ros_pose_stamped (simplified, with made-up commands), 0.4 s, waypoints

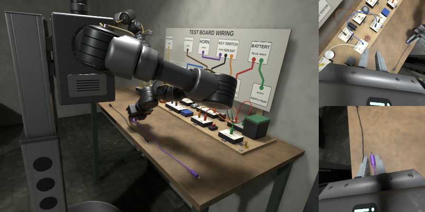R 275 42 19, -8 69 -72, 99 11 0, 20. L 466 346 273, 25 -45 -85, -87 -50 1, 21. Base. Camera -32 -836 415, 43 84 -33, 90 -43 6
right_pose: {position: {x: 0.2750, y: 0.0422, z: 0.0195}, orientation: {x: -0.617, y: -0.691, z: -0.250, w: 0.280}}
right_gripper: {position: 0.0199}
left_pose: {position: {x: 0.4662, y: 0.3462, z: 0.2726}, orientation: {x: 0.833, y: -0.482, z: 0.231, w: 0.139}}
left_gripper: {position: 0.0206}
base: {forward: 0.0000, left: 0.0000, turn_left: 0.000}

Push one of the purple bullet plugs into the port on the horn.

right_pose: {position: {x: 0.2753, y: 0.0422, z: 0.0172}, orientation: {x: -0.618, y: -0.691, z: -0.251, w: 0.279}}
left_pose: {position: {x: 0.4661, y: 0.3464, z: 0.2724}, orientation: {x: 0.833, y: -0.482, z: 0.231, w: 0.139}}
